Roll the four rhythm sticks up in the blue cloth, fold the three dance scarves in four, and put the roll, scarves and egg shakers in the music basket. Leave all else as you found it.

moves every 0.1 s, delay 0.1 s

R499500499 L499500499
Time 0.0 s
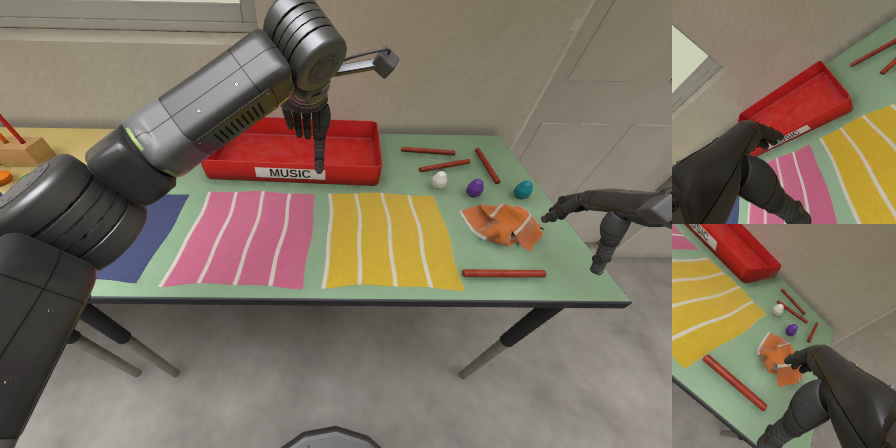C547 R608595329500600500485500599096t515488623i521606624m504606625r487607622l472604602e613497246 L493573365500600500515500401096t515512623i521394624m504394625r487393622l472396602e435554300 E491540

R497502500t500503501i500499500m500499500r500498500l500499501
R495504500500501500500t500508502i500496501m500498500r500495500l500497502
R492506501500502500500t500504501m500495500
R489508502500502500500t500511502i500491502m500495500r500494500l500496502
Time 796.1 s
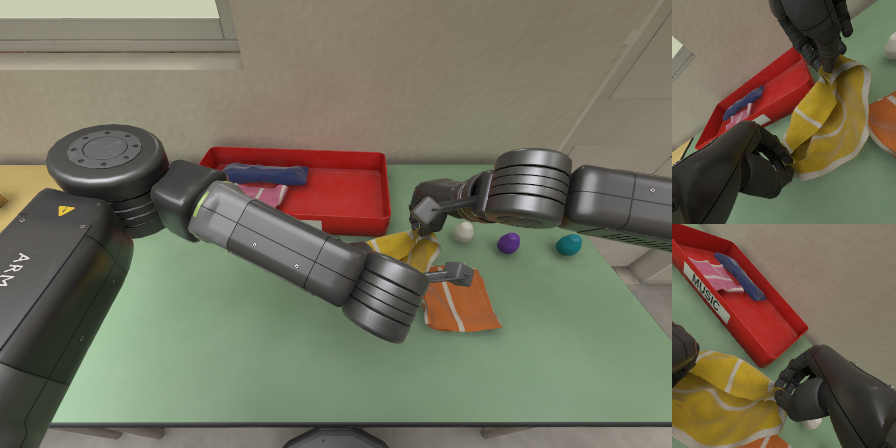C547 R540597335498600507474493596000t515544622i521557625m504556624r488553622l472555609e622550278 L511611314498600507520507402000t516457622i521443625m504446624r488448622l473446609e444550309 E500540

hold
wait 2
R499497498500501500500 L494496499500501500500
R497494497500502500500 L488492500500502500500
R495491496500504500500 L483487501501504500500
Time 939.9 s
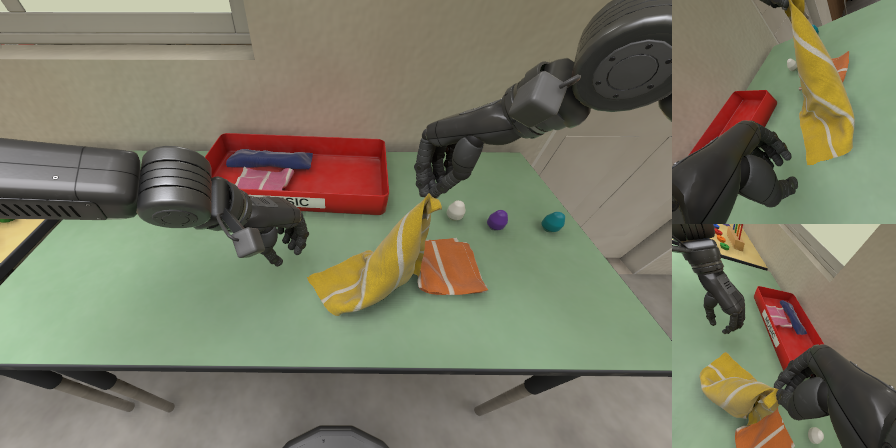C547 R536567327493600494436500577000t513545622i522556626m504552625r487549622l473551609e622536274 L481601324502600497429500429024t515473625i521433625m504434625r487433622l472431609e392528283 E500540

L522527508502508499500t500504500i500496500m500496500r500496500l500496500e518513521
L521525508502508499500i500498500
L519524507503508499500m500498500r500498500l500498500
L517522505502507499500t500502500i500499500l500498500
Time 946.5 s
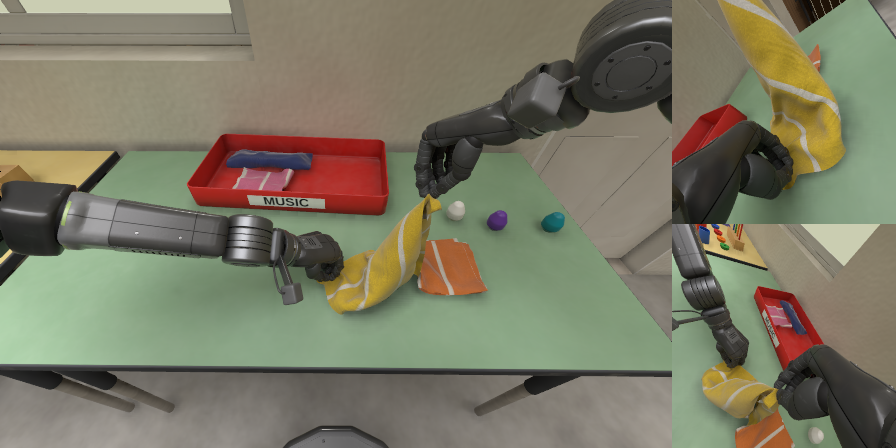C547 R536568328493600494436500577000t513545622i522556626m504552625r487549622l473551609e622536274 L497629330509599506416511447000t516455621i521445624m504445624r487446622l473445609e402551297 E500540

Li499504499r500501500l500501500
hold
Lm500501500r500501500l500501500
Lt501496499i500505499
Lt501495498m500501500
L500501500r500501500l500501500
L499502499m500502500
Li499505498r500501500
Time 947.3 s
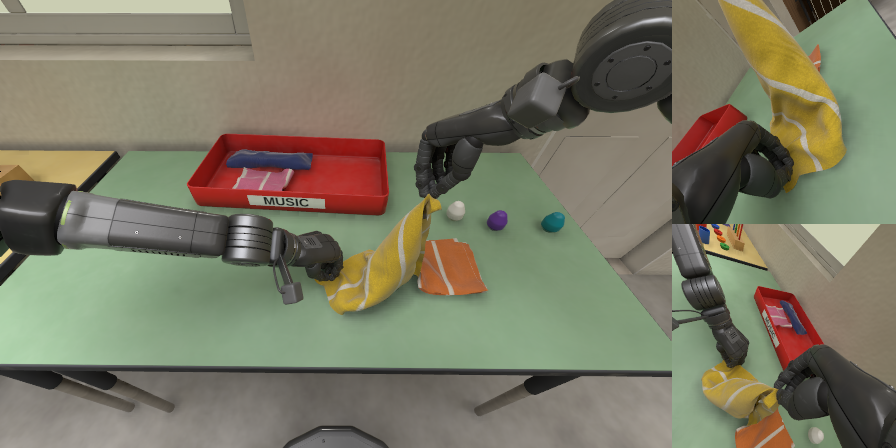C547 R536568328493600494436500577000t513545622i522556626m504552625r487549622l473551609e622536274 L497628330509599506416511447000t515455621i521446624m504446624r487448622l473446609e402551297 E500540

Lt500507503i500498501m500498501r500501500l500502500
Lt500504503i500502501m500503501r500505500l500505500
hold
Lt500501502i500504500
Lt500499501i500506499m500505500
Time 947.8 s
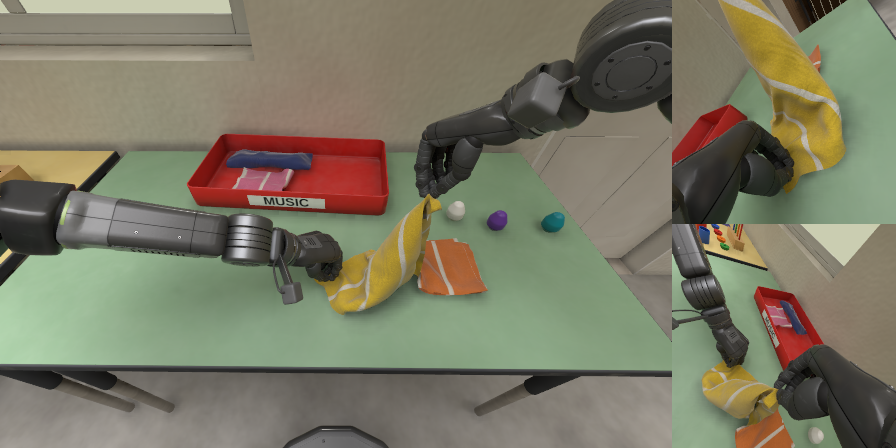C547 R536568328493600494436500577000t513545622i522556626m504552625r487549622l473551609e622536274 L497628330509599506416511447000t515457623i521446626m504448625r487452622l472450610e402550297 E500540

L500501500500500500500t500498501i500507499m500505500
Lt500497500
Li499505498m500501499
L499502499t501493498i499506498m501503499
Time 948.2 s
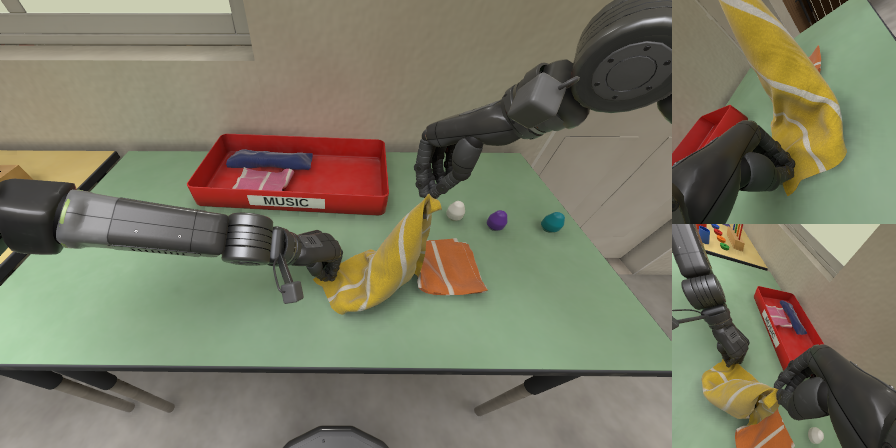C547 R536568328493600494436500577000t513545622i522556626m504552625r487549622l473551609e622536274 L497628330509599506416511447000t515457625i522449626m503452626r487453622l473452609e402550297 E500540

Lt501487496i499509497m501505498
Lt502484493i499511496m501506497
Lt502484494
hold
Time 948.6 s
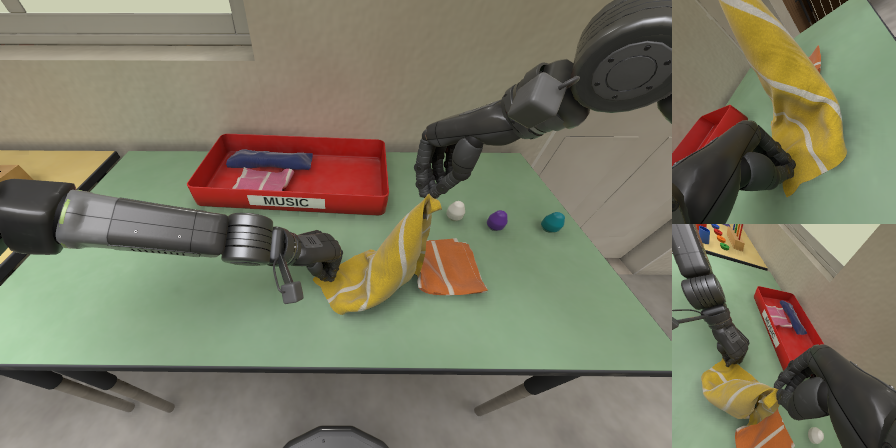C547 R536568328493600494436500577000t513545622i522556626m504552625r487549622l473551609e622536274 L497628330509599506416511447000t515456625i522450626m504453626r487453622l473452609e402550297 E500540

hold
R499500499 L499500500
R498500499 L500498500499500501500t501488496i498508497m500503499r500499500l500499500
R496500499 L500496500499500502500t501498498i498501499m500496499r500493500l498493501
R495501499 L500495500499500503500t500500499i499500500m500497500r500495500l500496500
R495501499 L500495499499500503500t500507500i500497499m500491501r500490500l500492500
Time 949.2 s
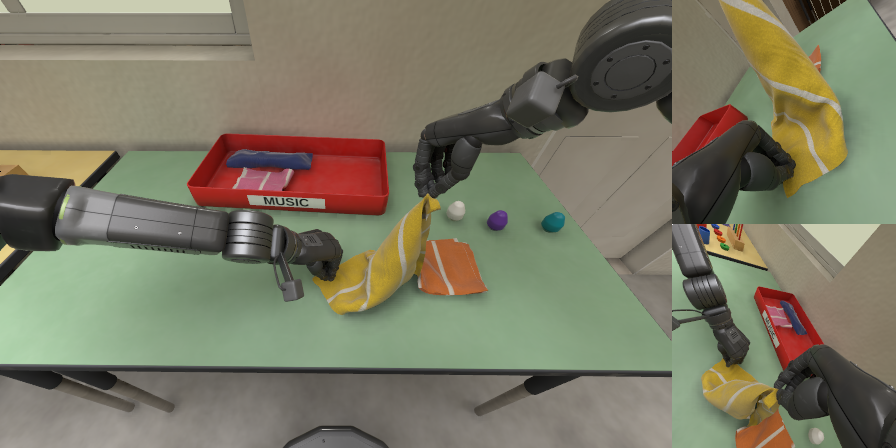C547 R536567327493600494436500577000t513545622i522556626m504552625r487549622l473551609e622536274 L497627330508600505416509447000t515457625i522449626m504452626r487452622l472450610e403548297 E500540

R494501500 L500496500499500502500t501501500i500498500m500497501r500498500l501497499
R494501500 L500497499t501506500i500492500m500493500r500494500l500494500
R493501499 L499497499t501501500i499497500m500499499r500499500l500498500
R492502499 Lt500507500i500493500m500493500r500493500l500493500
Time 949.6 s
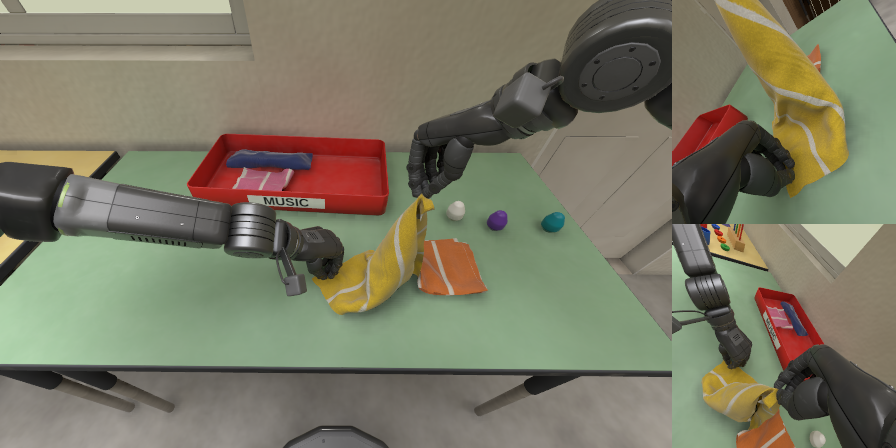C547 R533568328493600494436500577000t513545622i522556626m504552625r487549622l473551609e621535276 L497625330505600503415506447000t515461624i521446626m504446626r487445622l473443609e405545298 E500540

R491502499 L498498499t500502500i500499500m500498500r500498500l500498500
R490502499 L498499498t500507500i500493500m500493500r500493500l500493500
R490502499 L497499498t500502500i500498500m500499500r500499500l500499500
R492502499 L498500498t500507500i500493500m500493500r500494500l500493500
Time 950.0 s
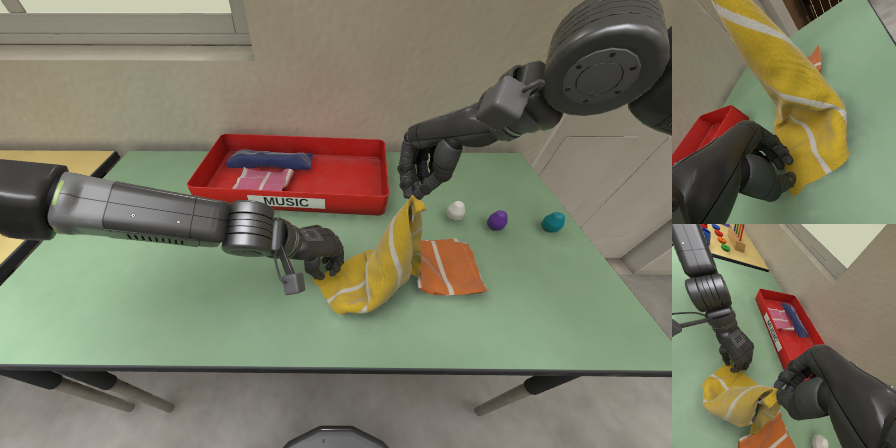C547 R530568328493600494436500577000t513545622i522556626m504552625r487549622l473551609e619535278 L496624329505600504415506447010t515466624i521441626m504441625r487440622l472438609e404544297 E500540

R495502499 L498500498t500510500i500490500m500490500r500490500l500491500
R497501499 Lt500510500i500490500m500490500l500491500
Ll500493500
hold
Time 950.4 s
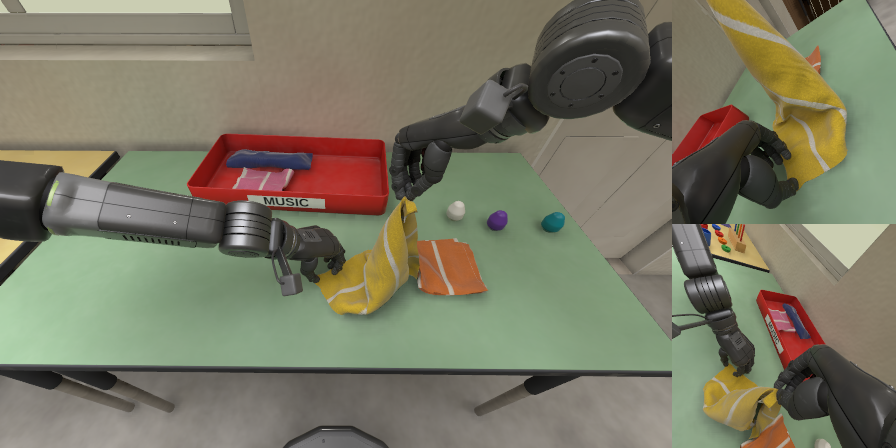C547 R528569327493600494436500577000t513545622i522556626m504552625r487549622l473551609e617534279 L495624329505600503415506447030t515476624i521431626m504430625r487430622l473429610e403544297 E500540

hold
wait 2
L503501500499500501500
L506502501
L509502502499500502500
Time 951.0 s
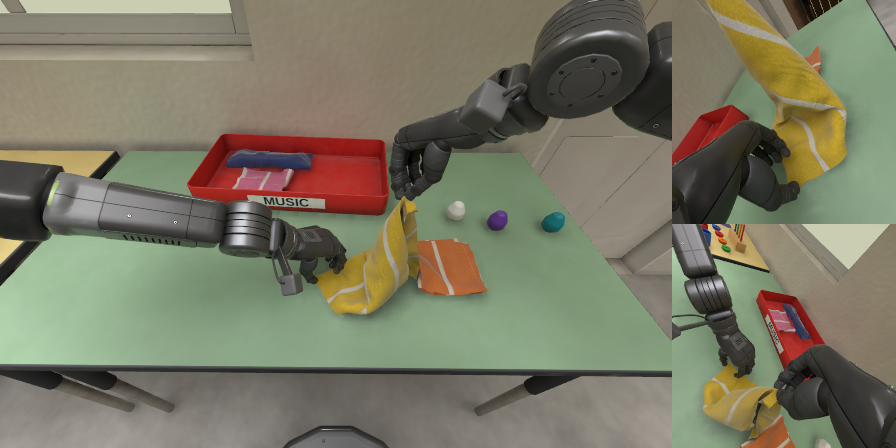C547 R528569327493600494436500577000t513545622i522556626m504552625r487549622l473551609e617534279 L496624329504600503415505447035t515478624i521428626m504428626r487428622l473425610e405544298 E500540

L509503502499500502500
L507503502498500502500
L504504501498500502500
L502505501
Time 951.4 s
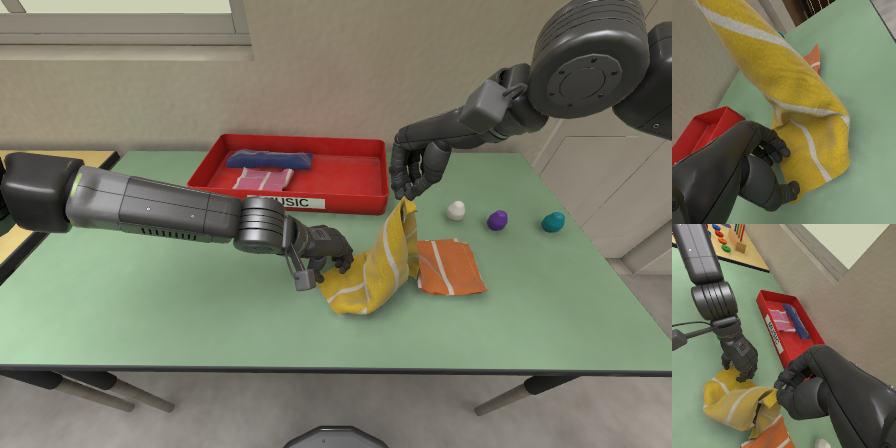C547 R528569327493600494436500577000t513545622i522556626m504552625r487549622l473551609e617534279 L499625330502600501415502447035t515478624i521428626m504428626r487428622l473425610e409543300 E500540

L501505499
L500505499
L499504499
hold
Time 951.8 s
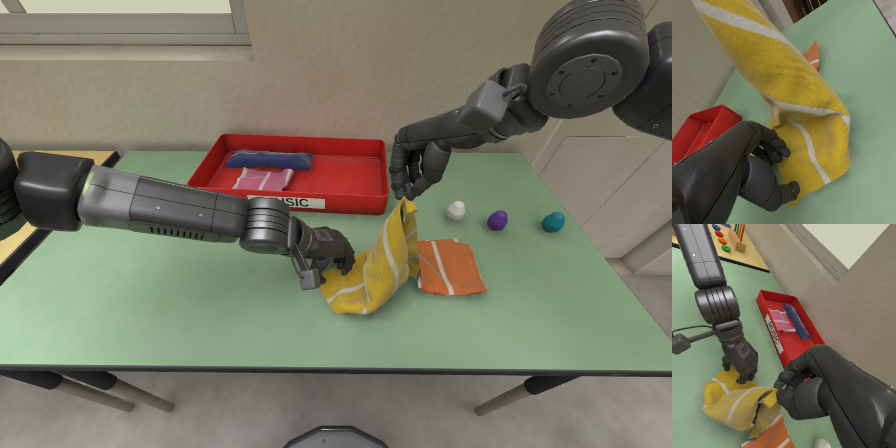C547 R528569327493600494436500577000t513545622i522556626m504552625r487549622l473551609e617534279 L500627330501600500415501447035t515478624i521428626m504428626r487428622l473425610e410544301 E500540

hold
hold
L500501499
L500503500
L500504500
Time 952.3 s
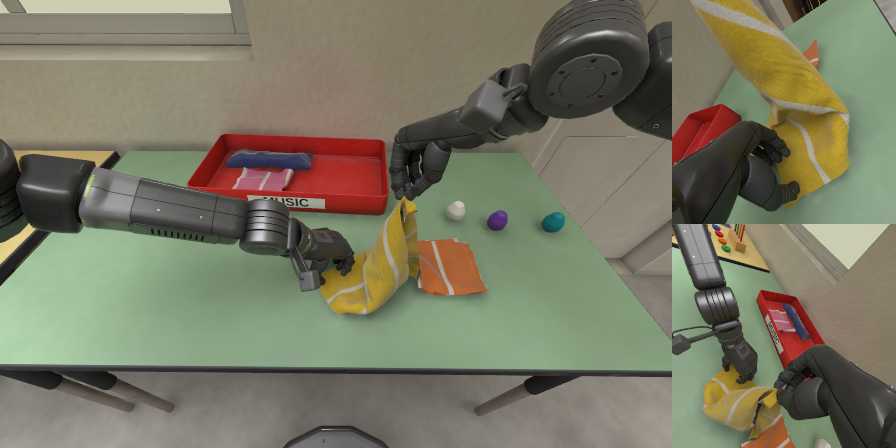C547 R528569327493600494436500577000t513545622i522556626m504552625r487549622l473551609e617534279 L499628330501600500415501447035t515478624i521428626m504428626r487428622l473425610e410545301 E500540

L500505499
L500505499
R500501500
hold
L499505499t501499500m500499500
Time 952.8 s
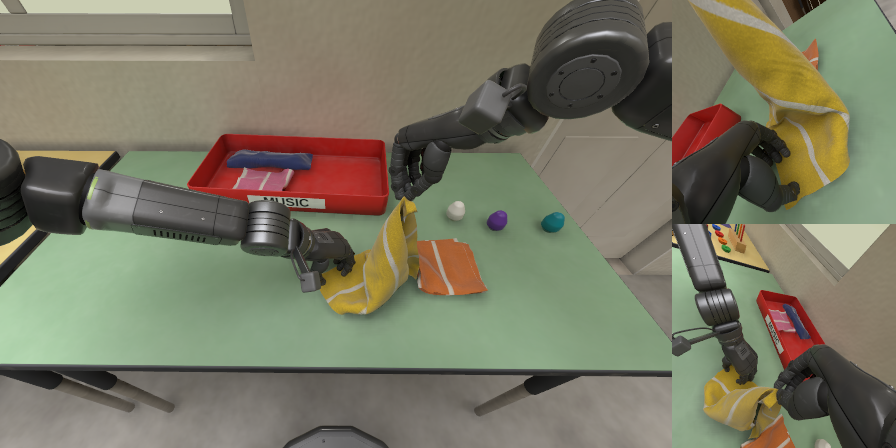C547 R528569328493600494436500577000t513545622i522556626m504552625r487549622l473551609e617534280 L500628330501600500415501447035t515479624i521429625m504429625r487428622l473425610e410545301 E500540

hold
L499504499
Lm500499500
Lt501498500
hold
Li500499500m500499501
hold
Lt501497500i500501500m500502500r500502500l500502500
Lt501496500i500502500m500501500r500506500l500506500
Lt501492498i500505499m500502499
Lt501491498i500505499l500505500
Lt501492498r500502500
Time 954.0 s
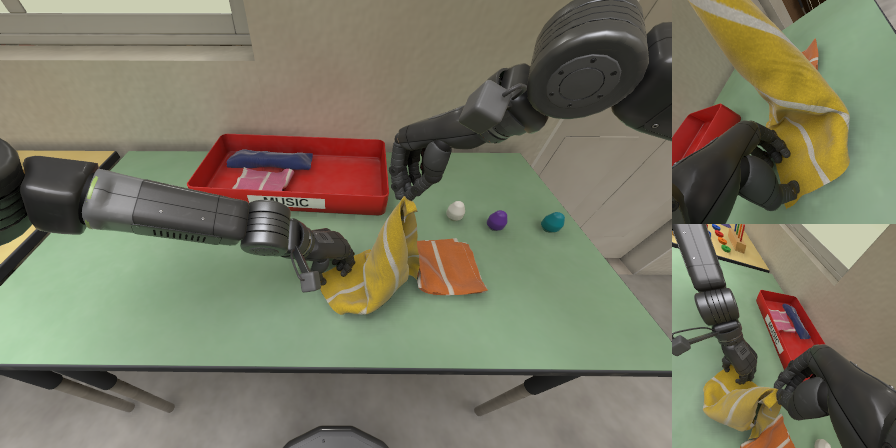C547 R528569328493600494436500577000t513545622i522556626m504552625r487549622l473551609e617534279 L500628330501600500415501447031t515476624i521430625m504429625r487432622l472430610e410545301 E500540

L499504499
Lt500498500m500501500r500501500l500501500
Li500501500r500501500
L499505499t500499500i500502500r500501500l500501500
Lt500498500m500501500r500501500l500502500
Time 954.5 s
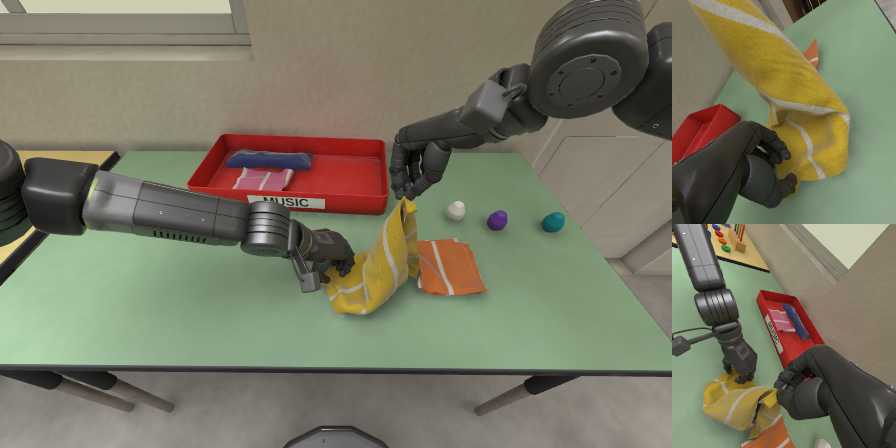C547 R528569328493600494436500577000t513545622i522556626m504552625r487549622l473551609e617534279 L500628330501600500415501447021t516468623i521434624m504431624r487435622l472433610e410546301 E500540

Lr500501500
Lm500501500r500501500
Li500502500m500502501r500501500
Lt500499500r500501500l500501500
Lr500501500
Lt500498500i500502500m500501500r500502500l500502500
L498505498500500500500t500497499m500501500
